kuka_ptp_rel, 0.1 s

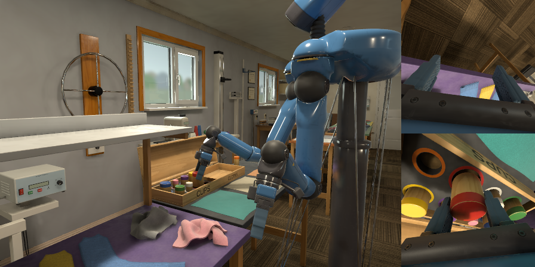R joints -25 19 102 -1 -101 2, 550 2 84, 32 14 -94, -38 92 0, 55. L joints 62 -6 134 0 -103 -62, 252 539 94, 20 37 -91, -4 93 37, 94. Torso joints 631. Base. Camera 236 1239 441, 23 -97 -12, -97 -23 -1

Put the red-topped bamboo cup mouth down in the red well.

R: PTP_REL {A1 -0.01, A2 -0.05, A3 -0.27, A4 0.00, A5 0.29, A6 0.01}
R: GRIP(47.5)
